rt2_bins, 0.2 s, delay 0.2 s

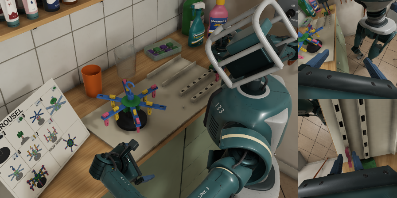R 146 -562 101, 0 0 -100, 87 -49 0, 29. L 348 173 184, -37 -71 -59, -65 66 -38, 110. Base. Camera 138 927 1091, 19 -75 -63, -97 -24 0

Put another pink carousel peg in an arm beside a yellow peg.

0 128 128 120 128 128 128 188 128 128 128 128 128 128 0 128 128 128
